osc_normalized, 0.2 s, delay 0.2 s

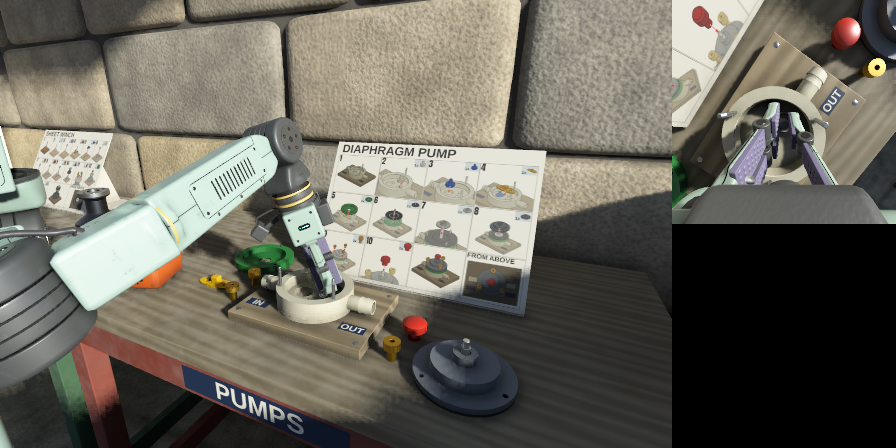R 510 -403 67, 19 -25 -95, -79 -61 0, 11. Base. Camera 7 -710 372, 82 47 -33, 49 -87 -1

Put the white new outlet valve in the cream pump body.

[0.001, 0.000, -0.006, 0.000, 0.000, 0.000, 0.65, 0.000, 0.000, 0.000]
